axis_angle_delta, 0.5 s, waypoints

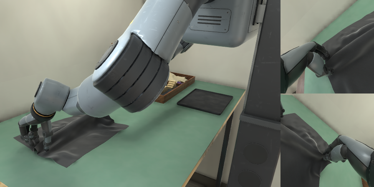R 449 89 851, -2 -1 -100, 100 -2 -2, 0, tips 16 41 125, 24 53 126, 6 51 126, -14 43 56. L 472 339 804, -1 -1 -100, -100 1 1, 42, tips 17 -18 123, 26 -76 125, 6 -76 124, -13 -40 67. Base. Camera -128 745 1224, 48 -81 -34, -85 -52 4

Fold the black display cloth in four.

right thumb: 0.5 3.4 -1.6; index: -0.1 -1.8 -0.8; middle: 0.0 -1.6 -0.9; ring: 0.0 0.0 0.0
left position: 0.1 0.0 -0.4; rotation: 0.42 -0.91 -0.03 0.1; gripper: 3.4; thumb: 0.0 -0.5 0.0; index: -0.1 0.5 0.0; middle: 0.0 0.5 0.0; ring: 0.0 0.0 0.0
base: 0.0 0.0 0.0
